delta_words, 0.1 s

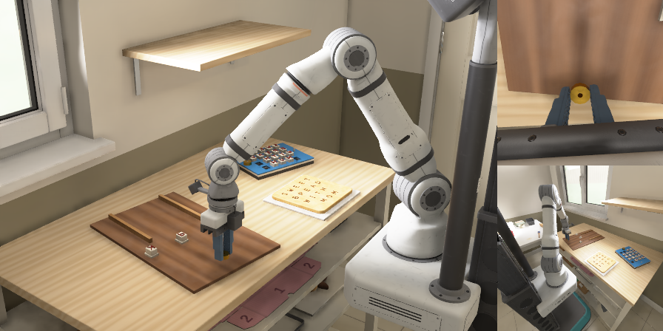R -62 782 1280, 0 100 1, 57 0 82, 26. Base. Camera 834, 0 40 92, 100 0 0

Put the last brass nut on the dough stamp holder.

R right 8 up 7 away 28 ccw 4 close 25
